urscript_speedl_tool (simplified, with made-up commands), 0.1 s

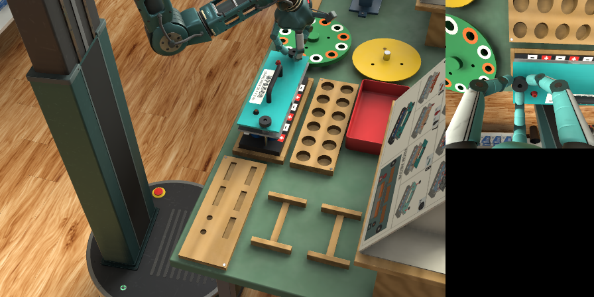R 110 990 1234, 0 100 0, -74 0 -67, 26, tips 0 -22 152, 19 11 153, -18 10 152. Base. Camera 1114, -6 74 67, 100 8 0

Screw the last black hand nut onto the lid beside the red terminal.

speedl(in_tool([0.000, 0.000, 0.000, 0.03, 0.01, -2.14]), a=5)
rq_move(205)
set_thumb([0.000, -0.020, 0.000])
set_index([0.000, 0.000, 0.000])
set_middle([-0.015, 0.003, 0.000])
set_base([0.000, 0.000, 0.00])
